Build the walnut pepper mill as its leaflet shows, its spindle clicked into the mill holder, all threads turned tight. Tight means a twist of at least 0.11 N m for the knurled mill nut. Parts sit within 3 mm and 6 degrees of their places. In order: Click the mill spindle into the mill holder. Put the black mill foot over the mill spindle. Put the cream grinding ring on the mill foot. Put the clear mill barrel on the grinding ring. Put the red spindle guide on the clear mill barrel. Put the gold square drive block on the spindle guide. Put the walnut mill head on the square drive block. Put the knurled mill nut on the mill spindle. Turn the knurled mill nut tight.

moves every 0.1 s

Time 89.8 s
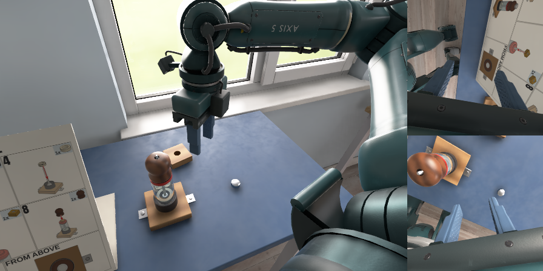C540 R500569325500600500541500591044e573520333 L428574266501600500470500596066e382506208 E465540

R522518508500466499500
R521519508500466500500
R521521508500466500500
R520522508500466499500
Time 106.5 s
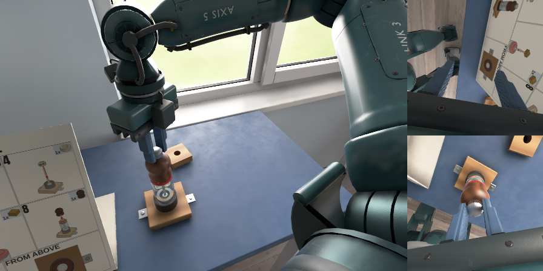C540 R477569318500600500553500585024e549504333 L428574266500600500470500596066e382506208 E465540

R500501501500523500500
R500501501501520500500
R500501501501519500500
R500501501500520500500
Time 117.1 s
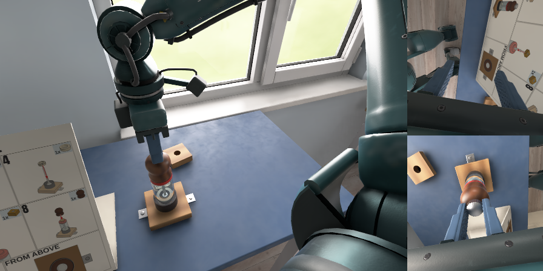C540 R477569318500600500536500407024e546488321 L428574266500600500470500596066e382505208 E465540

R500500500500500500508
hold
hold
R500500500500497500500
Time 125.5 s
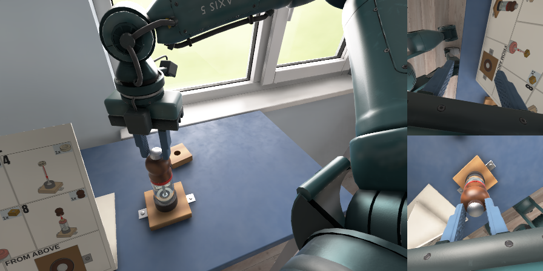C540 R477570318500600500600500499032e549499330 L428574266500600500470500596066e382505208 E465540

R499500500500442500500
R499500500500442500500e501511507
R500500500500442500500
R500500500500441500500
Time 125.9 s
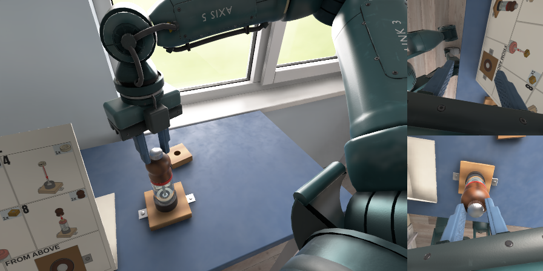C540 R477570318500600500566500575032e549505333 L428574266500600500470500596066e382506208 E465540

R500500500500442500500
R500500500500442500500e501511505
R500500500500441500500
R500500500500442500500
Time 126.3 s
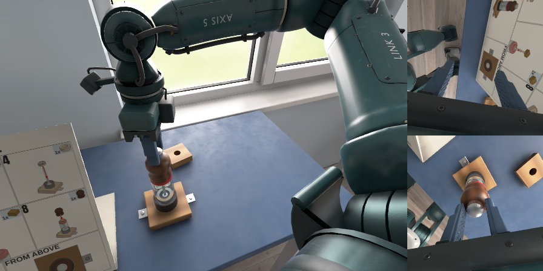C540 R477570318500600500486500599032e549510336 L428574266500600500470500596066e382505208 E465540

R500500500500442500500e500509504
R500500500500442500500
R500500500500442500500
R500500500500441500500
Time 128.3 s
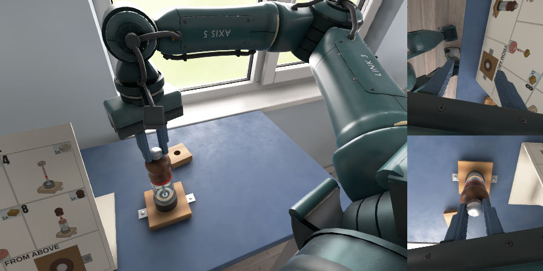C540 R477570318500600500414500449025e548519339 L428574266500600500470500596066e382505208 E465540

R500500499500556500500
R499500499500556500500
R499500499500556501500e501491497
R499500499500556501500
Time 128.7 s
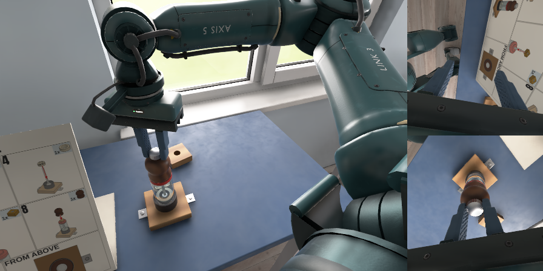C540 R477570318500600500404500528025e548516338 L428574266500600500470500596066e382505208 E465540

R499500499500556501500e501489496
R498500499500556501500
R498500500500556501500e501489495
R498500500500556501500
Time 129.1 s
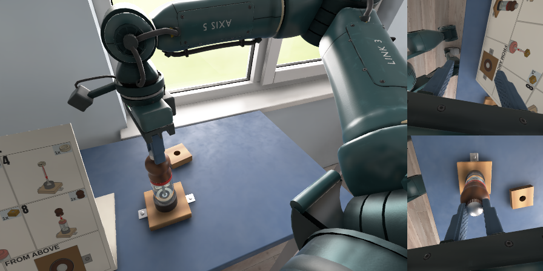C540 R477570318501600500455500590025e549512336 L428574266500600500470500596066e381505208 E465540

R498500500500556501500
R498500500500556501500e501488495
R498500500500555501500
R498500501501546501500
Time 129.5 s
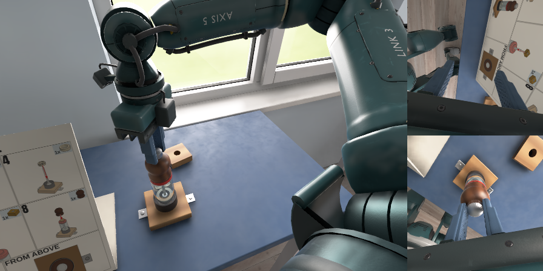C540 R477570318500600500535500594024e549507334 L428574266500600500470500596066e382505208 E465540

R499500500500537500500
R500500500500531500500
R500500500500530500500e500491495
R500500500500529500500
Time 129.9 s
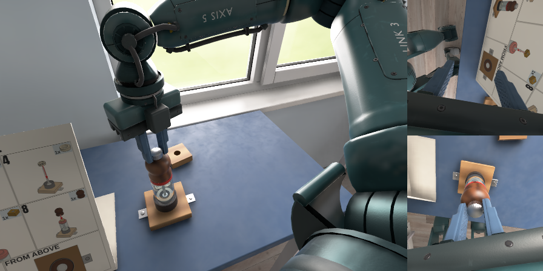C540 R477570318500600500575500566025e549504333 L428574266500600500470500596066e382505208 E465540

R500500500500529500500
R500500500500523500500
R500500499500515500500
R500500499500511500500
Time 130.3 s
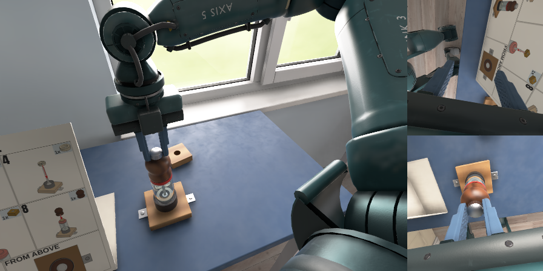C540 R477570318500600500593500538024e549502331 L428574266500600500470500596066e382505208 E465540

R500500500500510500500
R500500500500510500500
R499500500500510500500
R499500500500507500500
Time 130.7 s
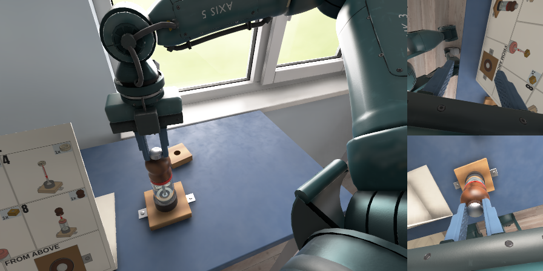C540 R477570318500600500597500525025e549501331 L428574266500600500470500596066e382505208 E465540

hold
R500500500
hold
R500500500500502500500
R500500500500508500500
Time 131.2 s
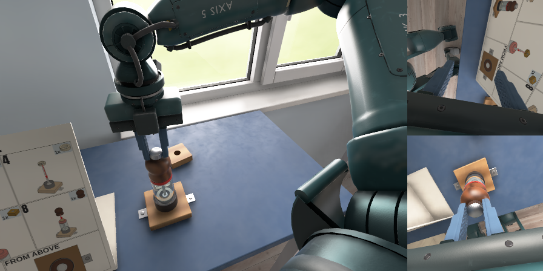C540 R477570318500600500598500522024e549501331 L428574266500600500470500596066e382505208 E465540

R500500500500515500500e499494496
R500500500500518500500
R499500500500518500500
R499500500500513500500
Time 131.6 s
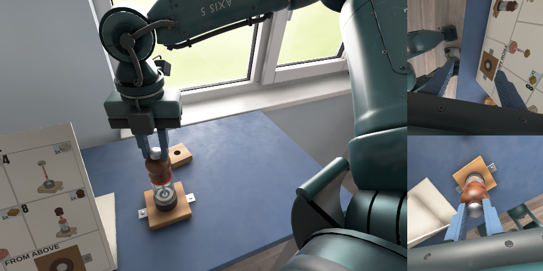C540 R477570318500600500600500499025e548499330 L428574266500600500470500596066e382505208 E465540

hold
hold
R500500500500518501500
R500500500500537501500
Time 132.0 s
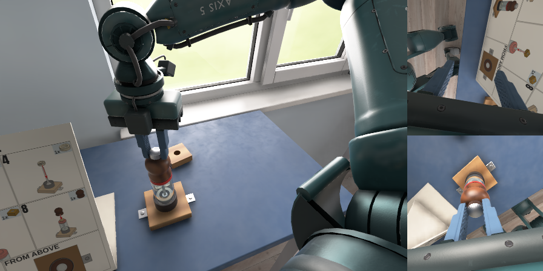C540 R477570318500600500599500484024e549498329 L428574266500600500470500596066e382505208 E465540

R500500499500546500500e497486491
R500500500500494500500
hold
hold
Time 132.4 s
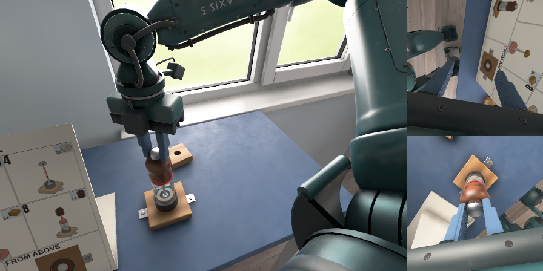C540 R477570318500600500596500473025e549498329 L428574266500600500470500596066e382505208 E465540

hold
hold
R500500501500507500500
R500500501500514500500
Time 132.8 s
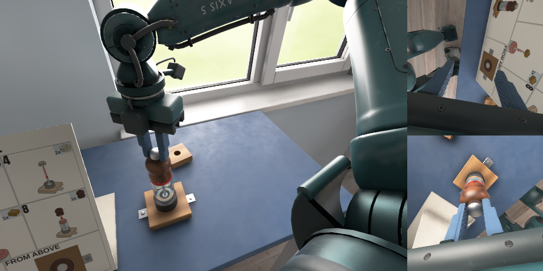C540 R477570318500600500595500468025e549497329 L428574266500600500470500596066e382505208 E465540

R500500501500518500500
R500500500500518500500
R500500500500518500500
R500500500500517500500
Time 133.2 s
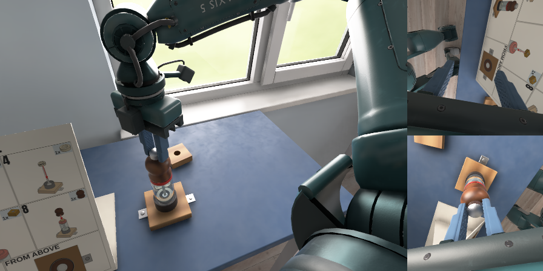C540 R477570318500600500583500444025e548496327 L428574266500600500470500596066e382505208 E465540

R500500500500517500500
R500500500500517500500
R500500500500517500500
R500500500500517500500
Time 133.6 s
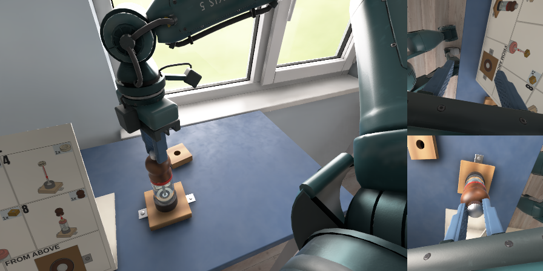C540 R477570318500600500567500426025e548494326 L428574266500600500470500596066e382505208 E465540

R499500500500511500500
hold
hold
R500500500500500500518
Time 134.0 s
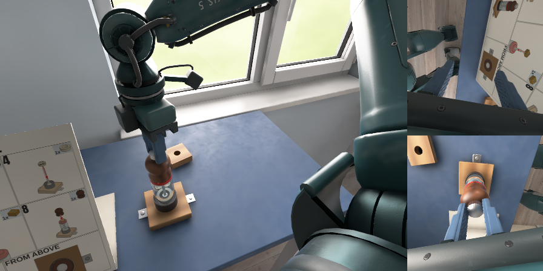C540 R477570318500600500563500422025e548493326 L428574266500600500470500596066e382505208 E465540

hold
R500500500
hold
hold
hold
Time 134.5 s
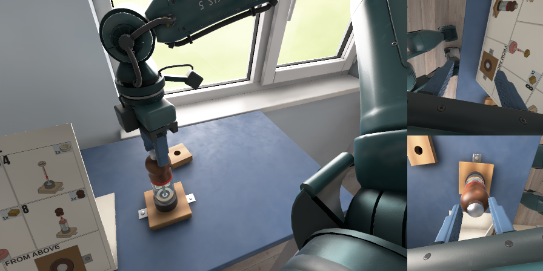C540 R477570318500600500563500422043e548493326 L428574266500600500470500596066e382505208 E465540

R500487500
R503474500
R515469500
R530471500
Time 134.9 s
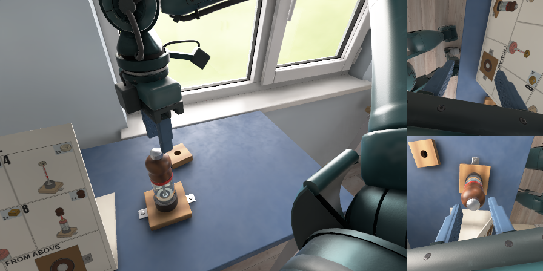C540 R481560318500600500563500422043e553491324 L428574266501600500470500596066e382505208 E465540

R542477501500501500500
R547483500e550516495
R542489500e544521498
R532493500e532521500
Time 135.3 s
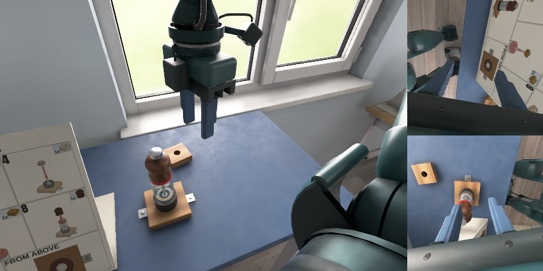C540 R499553318499600500562500422043e572497321 L428573266501600500470500596066e382505208 E465540

R517496500e516512501
hold
hold
hold
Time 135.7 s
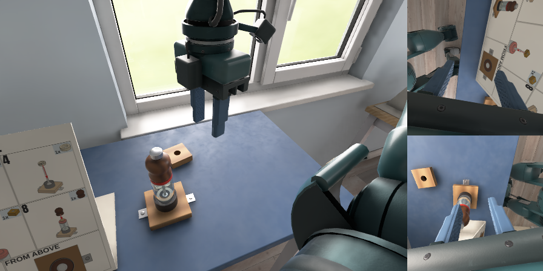C540 R502552318500600500562500422043e577500322 L428574266501600500470500596066e382505208 E465540

hold
hold
hold
hold
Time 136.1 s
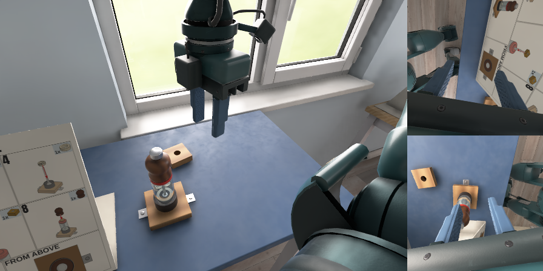C540 R502552318500600500562500422043e576500322 L428574266500600500470500596066e382505208 E465540

hold
hold
hold
hold
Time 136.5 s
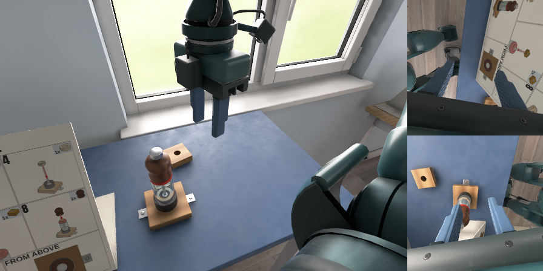C540 R502552318500600500562500422043e576500322 L428574266500600500470500596066e382505208 E465540

done
